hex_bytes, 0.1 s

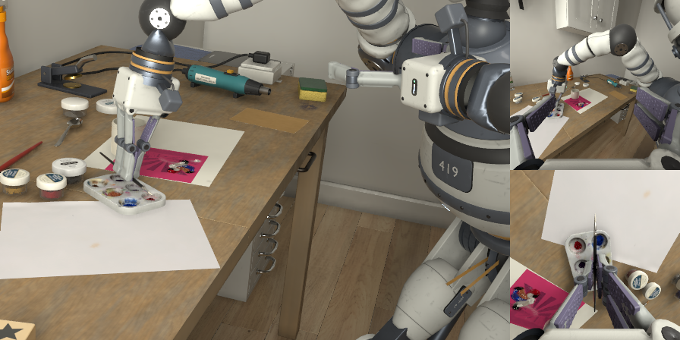R -151 425 1037, -16 98 -11, -80 -19 -57, 5. L 168 196 893, -50 7 86, 86 -10 51, 120. Camera 478, 4 37 93, 100 -10 0

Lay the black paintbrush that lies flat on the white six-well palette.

804801809800800800FFF800800800800800800000
